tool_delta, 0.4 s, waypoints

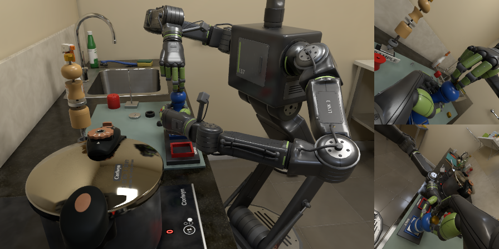R -30 290 864, -1 100 2, 6 2 -100, 15, tips 15 31 124, 24 61 125, 5 61 125, -10 41 57, -22 41 52. L -33 357 850, 8 8 99, 100 1 -8, 25, tips 15 -26 124, 21 -66 125, 3 -66 125, -13 -69 122, -28 -83 110. Base. Camera 487, 0 44 90, 100 0 0

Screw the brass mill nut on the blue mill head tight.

R498500499500500589486t502514496i498493498m501494497r499502498l500500499 L499501500500500499485t502472489i500517494m500514493r501503499l500499500 B500500500
